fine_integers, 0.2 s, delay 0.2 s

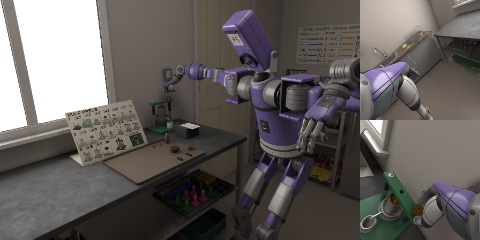R 176 -808 224, 0 0 -100, 66 -75 -1, 23, tips 14 27 124, 24 66 125, 7 65 125, -10 40 64. L 328 453 322, 0 0 -100, -100 -9 0, 96, tips 15 12 123, 21 -106 124, 4 -106 125, -13 -107 122. Base. Camera 980 882 611, -44 -85 -29, -88 47 -3
17582,-80817,22424,-29369,-11014,26,2333,1355,2717,12420,2408,6626,12510,656,6472,12460,-980,4019,6440,32832,45258,32163,23148,-21229,12,9600,1509,1199,12309,2107,-10568,12423,400,-10622,12529,-1252,-10689,12155,0,0,0

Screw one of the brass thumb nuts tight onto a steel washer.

17766,-80784,22433,-31355,1070,0,744,1747,4460,11908,2216,5744,12306,562,5777,12161,-980,4020,6007,32892,45243,32148,23142,-21230,6,9600,1509,1199,12309,2106,-10567,12423,400,-10621,12529,-1252,-10689,12155,-9,-1,0
